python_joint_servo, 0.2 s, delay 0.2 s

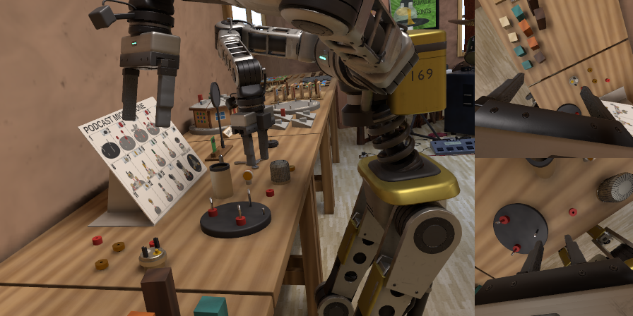R joints 105 24 -107 129 -86 73 -38, 283 -51 949, 0 0 -100, -64 -77 0, 42. L joints 132 58 -110 103 -81 98 -101, 445 321 1148, 21 17 -96, 62 -79 0, 110. Torso joints 420. Base. Camera 275 986 1256, 5 -96 -28, -99 -2 -13
right.servo_j([1.835, 0.413, -1.872, 2.247, -1.497, 1.273, -0.657])
right.gripper.move(0.042)
left.servo_j([2.309, 1.014, -1.926, 1.792, -1.416, 1.717, -1.770])
left.gripper.move(0.110)
torso.move(0.420)
base.move(0.000, 0.000, 0.000)

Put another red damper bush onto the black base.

right.servo_j([1.835, 0.411, -1.871, 2.247, -1.497, 1.274, -0.656])
left.servo_j([2.310, 1.017, -1.925, 1.795, -1.417, 1.716, -1.770])
base.move(0.000, 0.000, -0.183)
